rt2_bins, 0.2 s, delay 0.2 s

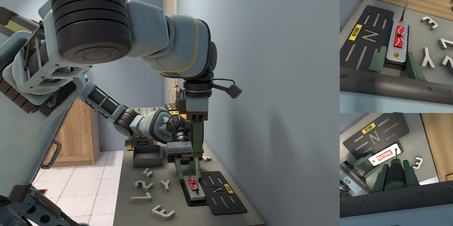R 445 -316 158, 1 1 -100, -36 -93 -1, 29. L 457 -212 20, -8 -86 -50, -99 10 -1, 42. Base. Camera 235 -927 381, 22 95 -22, 97 -23 -1

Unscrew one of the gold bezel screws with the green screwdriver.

0 128 128 134 128 128 111 255 128 128 128 128 128 128 185 128 128 128
